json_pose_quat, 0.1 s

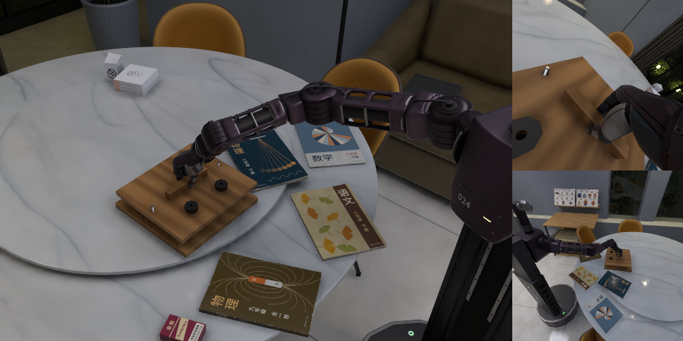R 543 -562 89, 0 0 -100, 53 -85 0, 15, tips 13 25 104, 13 53 105, 3 52 105, -10 50 102, -24 48 92. Base. Camera 900 478 1020, -37 -68 -63, -88 47 2
{"arm": {"position": [0.543, -0.562, 0.089], "rotation": [0.001, -0.961, -0.278, -0.001], "gripper": 0.015, "thumb": [0.013, 0.025, 0.104], "index": [0.013, 0.053, 0.105], "middle": [0.003, 0.052, 0.105], "ring": [-0.010, 0.050, 0.102], "little": [-0.024, 0.048, 0.092]}, "base": [0.000, 0.000, 0.000]}

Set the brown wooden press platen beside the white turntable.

{"arm": {"position": [0.542, -0.562, 0.097], "rotation": [0.000, -0.961, -0.276, -0.001], "gripper": 0.001, "thumb": [0.015, 0.062, 0.084], "index": [0.017, 0.029, 0.095], "middle": [0.004, 0.041, 0.100], "ring": [-0.010, 0.043, 0.100]}, "base": [0.000, 0.000, 0.001]}
